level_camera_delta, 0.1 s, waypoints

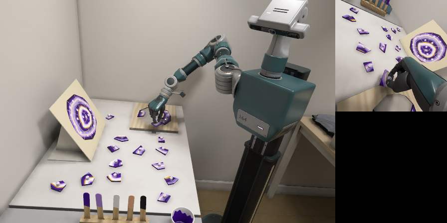R 7 633 1078, 0 100 -1, -69 0 -72, 0, tips 15 36 124, 16 59 125, 7 45 63, -10 43 56, -22 41 51. Base. Camera 1512, 5 47 88, 99 -10 0

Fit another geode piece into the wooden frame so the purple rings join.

R511502554500547500501t501510496i502490497m500499500r500499500l500500500 B500500500
